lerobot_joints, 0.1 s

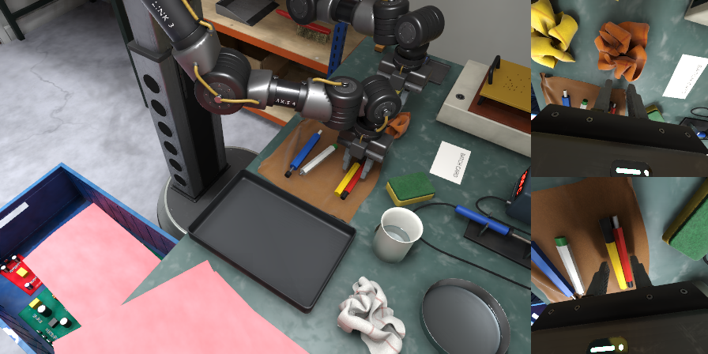R joints 22 -9 -27 66 -17 -91 -45, 495 -39 36, 0 -6 -100, 100 0 0, 38. L joints 15 -6 -11 90 -10 -107 -69, 495 141 109, 0 0 -100, 100 -1 0, 27. Torso joints 865. Base. Camera 637 -634 741, -35 51 -79, 83 56 0
{"right_j1.pos": 22.0, "right_j2.pos": -8.6, "right_j3.pos": -27.0, "right_j4.pos": 66.3, "right_j5.pos": -17.0, "right_j6.pos": -91.2, "right_j7.pos": -44.8, "right_grip.pos": 34, "left_j1.pos": 15.3, "left_j2.pos": -6.0, "left_j3.pos": -10.7, "left_j4.pos": 90.4, "left_j5.pos": -10.5, "left_j6.pos": -106.7, "left_j7.pos": -68.6, "left_grip.pos": 24, "t1.pos": 865.2, "forward.pos": 0.0, "left.pos": 0.0, "turn_left.pos": 0.0}

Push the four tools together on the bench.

{"right_j1.pos": 21.3, "right_j2.pos": -8.2, "right_j3.pos": -28.0, "right_j4.pos": 68.6, "right_j5.pos": -16.9, "right_j6.pos": -93.3, "right_j7.pos": -44.1, "right_grip.pos": 43, "left_j1.pos": 15.3, "left_j2.pos": -6.0, "left_j3.pos": -10.8, "left_j4.pos": 90.5, "left_j5.pos": -10.5, "left_j6.pos": -106.7, "left_j7.pos": -68.5, "left_grip.pos": 25, "t1.pos": 865.2, "forward.pos": -0.1, "left.pos": 0.0, "turn_left.pos": 0.0}
